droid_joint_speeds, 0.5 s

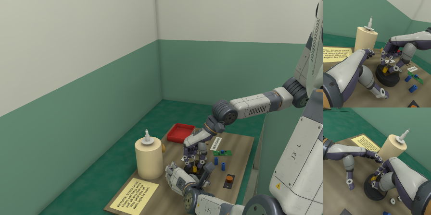R joints 9 21 -45 100 10 -53 38, 451 -31 70, -5 20 -98, 96 27 0, 10, tips 15 28 124, 15 64 126, 7 43 74, -10 40 66, -22 39 59. L joints 16 27 -62 72 2 17 87, 456 -2 49, -1 -87 -50, -97 13 -20, 96, tips 15 24 116, 21 -118 116, 5 -119 118, -12 -119 114, -28 -115 94. Torso joints 868. Base. Camera 181 748 696, 40 -81 -43, -91 -42 -6

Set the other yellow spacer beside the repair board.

[0.00, -0.01, 0.00, -0.04, -0.01, 0.04, 0.00, 1.00, -0.002, 0.008, 0.000, 0.002, -0.019, 0.000, 0.000, 0.000, 0.000, 0.000, 0.000, 0.000, 0.000, 0.000, 0.000, 0.00, 0.00, 0.00, 0.00, 0.00, 0.00, 0.00, 0.00, 0.000, 0.000, 0.000, 0.000, 0.000, 0.000, 0.000, 0.000, 0.000, 0.000, 0.000, 0.000, 0.000, 0.000, 0.000, 0.000, 0.000, 0.000, 0.000]
